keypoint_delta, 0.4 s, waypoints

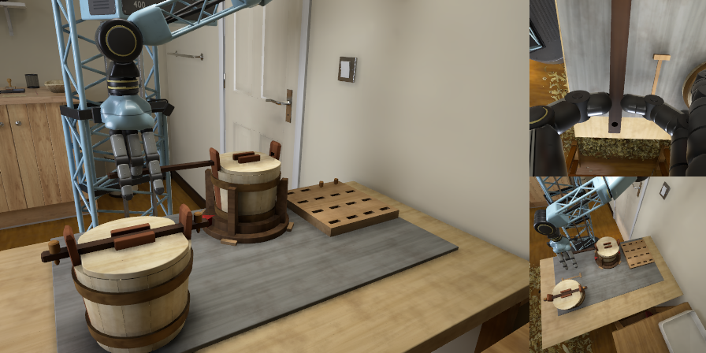R -284 280 771, 1 100 0, 50 -1 -87, 9, tips 0 -19 157, 30 103 174, 0 13 159, -30 96 176. Base. Camera 471, 1 34 94, 100 -3 0

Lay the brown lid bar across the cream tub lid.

R517499509504500492495500508t500514492i500506496m500476484r500498501 B500500500
